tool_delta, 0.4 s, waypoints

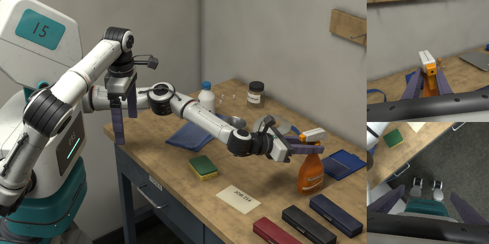R -176 797 1272, 0 100 0, -17 0 -99, 128. L 379 933 1358, 93 25 28, 29 -1 -96, 32. Camera 1981, -1 53 85, 100 2 0

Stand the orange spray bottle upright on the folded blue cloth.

R500500500 L531501492500500500493
